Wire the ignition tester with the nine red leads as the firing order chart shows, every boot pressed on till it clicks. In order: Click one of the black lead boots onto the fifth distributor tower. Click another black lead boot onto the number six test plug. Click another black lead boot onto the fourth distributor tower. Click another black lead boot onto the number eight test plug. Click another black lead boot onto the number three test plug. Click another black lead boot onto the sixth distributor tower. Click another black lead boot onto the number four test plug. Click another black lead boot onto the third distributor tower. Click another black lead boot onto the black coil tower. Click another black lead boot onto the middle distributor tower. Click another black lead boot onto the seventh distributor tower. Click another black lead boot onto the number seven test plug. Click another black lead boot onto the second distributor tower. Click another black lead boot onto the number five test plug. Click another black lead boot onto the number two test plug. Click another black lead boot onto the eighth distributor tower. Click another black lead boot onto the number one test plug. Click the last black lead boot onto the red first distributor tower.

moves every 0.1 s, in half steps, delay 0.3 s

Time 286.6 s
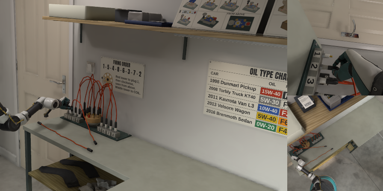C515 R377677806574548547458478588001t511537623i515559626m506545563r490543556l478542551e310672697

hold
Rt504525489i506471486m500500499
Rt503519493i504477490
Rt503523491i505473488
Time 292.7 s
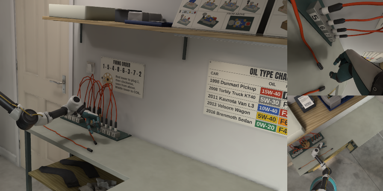C515 R436682708527574438591500541014t515526625i515567626m507544574r490540566l479539559e345654670

R496514499499500498500
hold
hold
hold
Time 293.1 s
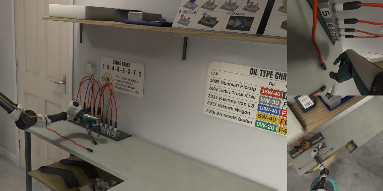C515 R436687708529566431592500539014t515526625i515567626m507544574r490540566l479539559e341657678

R499506498
R500518498
R499526498
R499526498
R499526498
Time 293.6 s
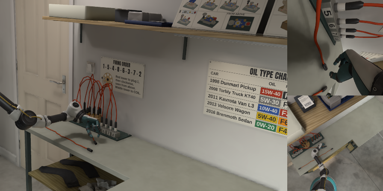C515 R436688708529566431592500539014t515526625i515567626m507544574r490540566l479539559e340658678

R497524497
R496516499500500500500
R496510499
R498502500
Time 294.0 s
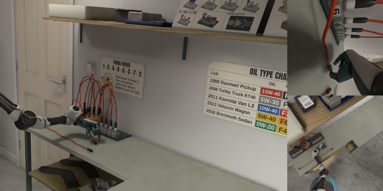C515 R436694708529566430592500539014t515526625i515567626m507544574r490540566l479539559e339659679

hold
hold
Rt500507500i500495500
hold
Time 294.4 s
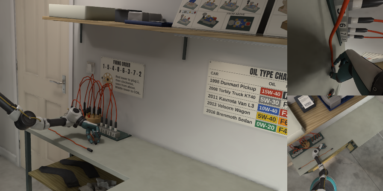C515 R436697708529566430592500538015t515526625i515567626m507544574r490540566l479539559e339659680

Ri500494500
Rt501506500i501493500
Rt501506500i501493500
Rt500506499i501492499
Ri501492498
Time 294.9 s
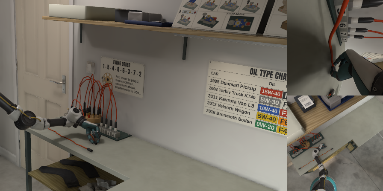C515 R436697708529566430592500539007t514532625i515564626m507544574r490540566l479539559e339659680

Rt501511496i502486495m500500497r500500498l500500498
Rt502517493i503480492r500500497l501500497
Rt502518493m500500497r500500497
Rt502519493i503480492m500500497r500500497l501501497
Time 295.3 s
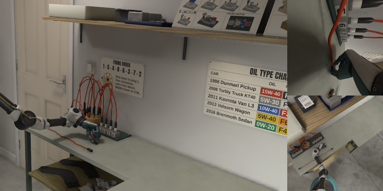C515 R436697708529566430592500539003t514535625i515561627m507544574r490540566l479539559e339659680

R496492499i503481493m500500497r500500497
R496484499m500500497r500500497l500500498
R499478498t502516495i503483494m500500497r500500497l500500498
R499476498t502511497i502488496m500500497l500500498
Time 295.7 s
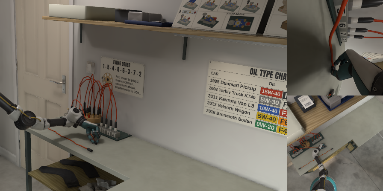C515 R436697708529566430592500539002t514535624i515560626m507544570r490540562l479540556e339659680

Rt502509498i502490497m500500497r500501498l500501498
R498490500m500500497
Rt501510497l500501499
Rr499501499
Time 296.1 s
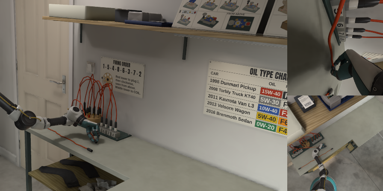C515 R436695708529566430592500539002t515535624i516560626m507544567r490540559l479540553e339659679

hold
R496488499502502500500t502515495i502486495r499502499
R497474497506502501500t502519493i503482493
R498452500516504502500i503481493m500501499r500501499
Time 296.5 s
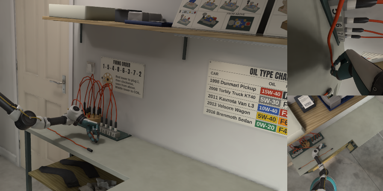C515 R436694708529566430592500539003t515534625i516560626m507544564r490541557l478541552e339659679

R495434503528508503500
R491426512536510505500
R484432523538510506500
R480442528540510506500l500501499
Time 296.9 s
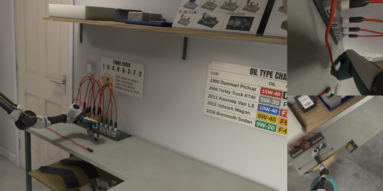C515 R436690708527569433593499537002t515535624i517560626m507545563r490543557l478541552e341658677

R479450532542512505500t503518494
R481456532542512505500
R481464534540510506500
R479468534540510506500
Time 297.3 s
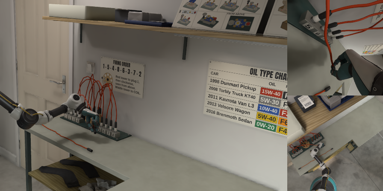C515 R434679713521585451595494530002t515535624i517560626m507545563r490543556l478542551e346653671

R477470533540510506500
R477472533542512505500
R479472534542510505500
R479474534542510507500
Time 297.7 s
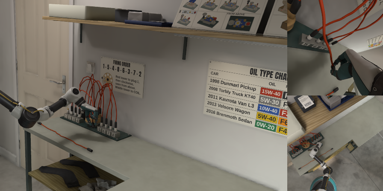C515 R430672720515596475597490521002t515535624i517560626m507545563r490543556l478542551e349649667

R479474534540510506500
R478476536542512507500
R478476536542512505500
R478474538542510505500
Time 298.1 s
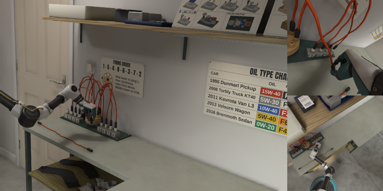C515 R426668728511599502599489510002t515535624i517560626m507545563r490543556l478542551e351645660

R477476540540510504500
R480478545540510506500
R483478549542510507500
R491484558542510507500
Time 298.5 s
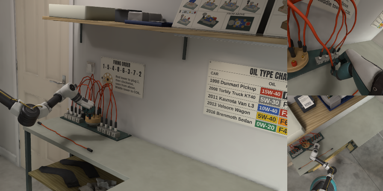C515 R422663737509595529600491500002t515535624i517560626m507545563r490543556l478542551e353641654

R505492567542512505500t504518494
R518504577532510504500
R523514580518506501500t504520493i502479492
R516516574t504524491i503476490
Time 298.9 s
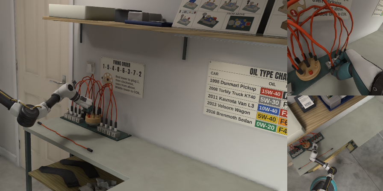C515 R419660747508584554600497491002t515535624i517560626m507545563r490543556l478542551e352644655

R508512556t504527489i504473488
R502506533t504530486i506470485
R500502516500500500500t503523491i505476490m500500499r500501499
R498500508t502517494i503481493
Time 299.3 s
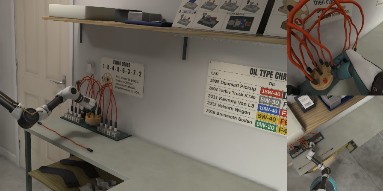C515 R423662763509575566599501486002t516535625i515560626m507545563r490543556l478542551e345654675

hold
hold
Rm500500501
hold
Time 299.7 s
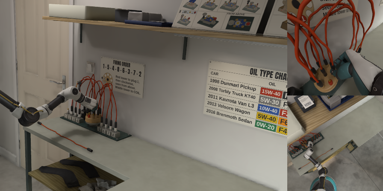C515 R424663768509575566599500486002t517535625i515560626m507545562r490543555l478542551e343654683

hold
R496500499498500493500
R494506499495500488500
R492514498495500486500
R492516500497500489500t500518494
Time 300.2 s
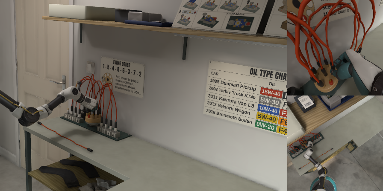C515 R424663768509575566599500486002t517535625i515560626m507545563r490543555l478542551e343654683

R492516500498500491500
R494512500498500491500
Rt501520493i504479492
R496504499t502523491i505476490
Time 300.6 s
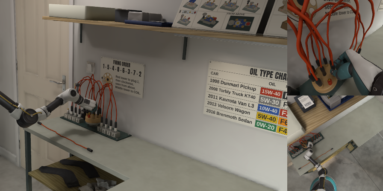C515 R423666768515576563599492486002t517535625i515560626m507545563r490543555l478542551e340657683

R498502500500500500500t502527489i505472488
Rt502530486i506469485
Rt503533484i507466483
R496502499t503536482i507464480
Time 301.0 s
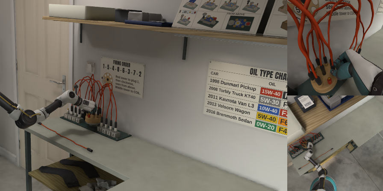C515 R423668768518576563598488486002t516535625i515560626m507545563r490543555l478542551e339658683

hold
Ri507463480
hold
hold
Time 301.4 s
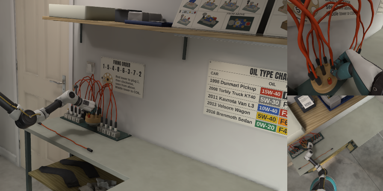C515 R423668768518576563598488486001t516536624i516560626m507545563r490543555l478542551e339658683

R496506499499500498500
R494512499498500493500
R494520499498500491500
R494526499498500491500
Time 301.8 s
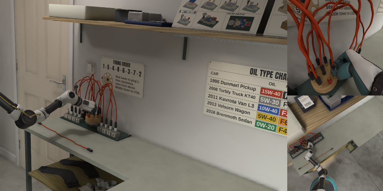C515 R423668768518576563598488486001t516536624i516560626m507545563r490543555l478542551e339658683

R496530499
R496532501499500498500
Rt501533483i507462479
Rt502534482
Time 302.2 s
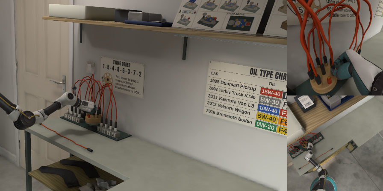C515 R423669768522574563597482487001t517537624i516560626m507545563r490543555l478542551e337660682

hold
hold
hold
hold
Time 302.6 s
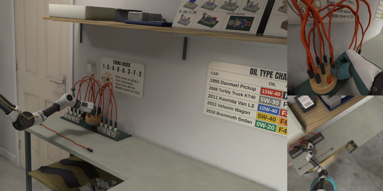C515 R423670768524573563597479487000t519539623i516562627m507545563r490543555l478542551e336661681

R498514500496502507500
R500504500497502512500
R500496498499500512500
R500488498499500510500
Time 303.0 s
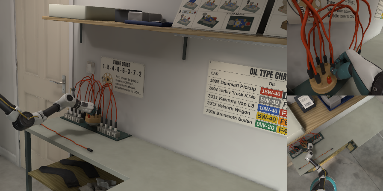C515 R422670768524573563597479487000t519540623i516562627m507545563r490543555l478542551e336661681

R499488498
hold
hold
R496492499
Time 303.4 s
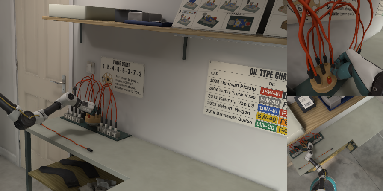C515 R423670768520575563598485487000t518539623i516562627m507545563r490543555l478542551e338660682

R496494499t502526488i505469486
Rt501509497i502489497
Rt500499500i499501500
Rt500497500i499503500
Rt500496499i499505499
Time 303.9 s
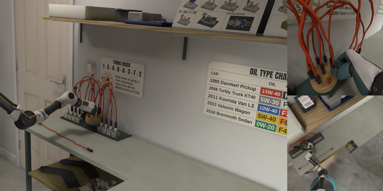C515 R423669768519576562598486486000t517538624i516562627m507545563r490543555l478542551e338659682

Rt499491500i500505499m500498503r500498504l500498503
R498498500500500502500i499503499m500499503l501497504
Rt498495501i500500499m499499508r500498507l500499504
Ri500498500m499499507l500499502
